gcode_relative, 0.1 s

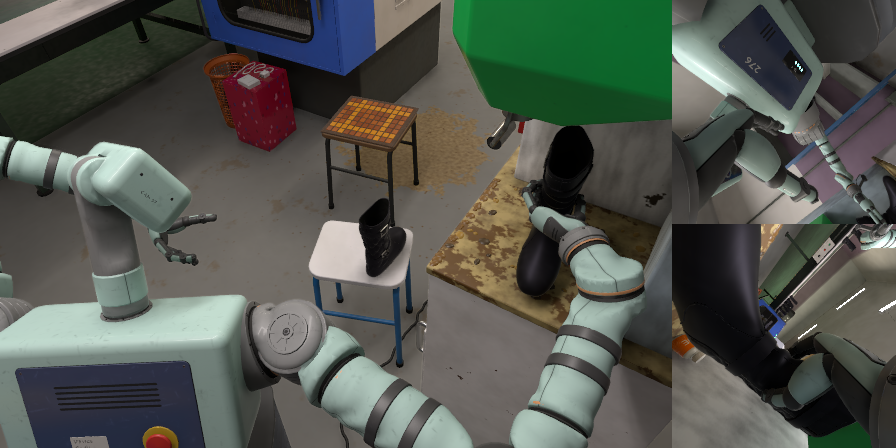R 362 -655 946, 87 -50 -4, 50 87 0, 47, tips 13 13 104, 17 73 107, 4 73 105. L 349 -59 914, -16 -99 -5, 99 -16 0, 81, tips 13 10 103, 18 -88 105, 4 -90 105. Camera -232 -350 1509, 71 7 -71, 0 -100 -10

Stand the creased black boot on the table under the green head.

T1 G91 G1 X0.0 Y0.0 Z-2.0 A0.0 B0.0 C0.0 S32.3
